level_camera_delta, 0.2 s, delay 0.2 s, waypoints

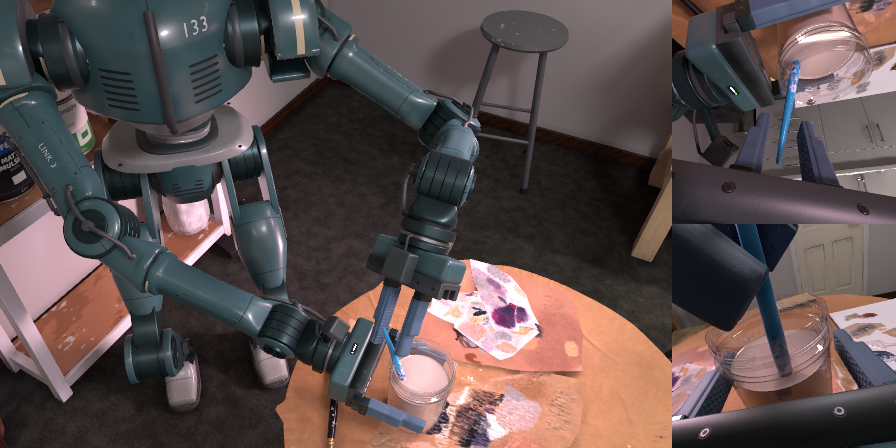R 127 676 409, 92 9 -38, -38 0 -92, 95. L 75 590 425, -30 75 -59, 71 -24 -66, 29. Camera 746, 1 68 73, 100 -1 0

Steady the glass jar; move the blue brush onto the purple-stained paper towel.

R500500500500499501480 L500502499500499501499
